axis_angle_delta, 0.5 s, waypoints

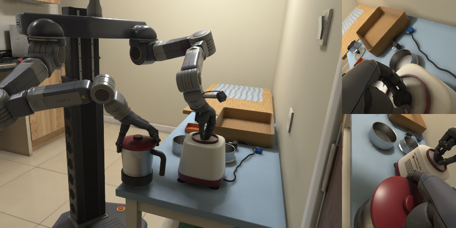R 423 -54 142, 0 0 -100, 9 100 0, 96, tips 15 -10 122, 21 120 114, 4 117 118, -12 116 116, -28 113 96. L 523 177 168, 0 1 -100, 25 -97 -1, 23, tips 16 -28 124, 24 -65 125, 6 -66 125, -10 -43 56, -22 -42 51. Base. Camera 1133 -525 516, -72 63 -29, 65 76 5

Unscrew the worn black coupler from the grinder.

right position: -0.1 0.1 0.2; rotation: -0.52 0.12 -0.85 0.5; thumb: -0.3 3.9 0.1; index: -0.2 -2.2 0.7; middle: 0.1 -1.8 0.3; ring: 0.2 -1.1 0.4; little: 0.0 0.1 -0.1
left position: -0.1 0.0 0.1; rotation: -0.03 0.04 1.00 9.3; gripper: 0.7; thumb: 0.2 -2.7 -1.0; index: -0.2 1.3 -0.4; middle: 0.0 1.3 -0.5; ring: 0.0 0.0 0.0; little: 0.1 0.2 0.1
base: 0.0 0.0 0.0
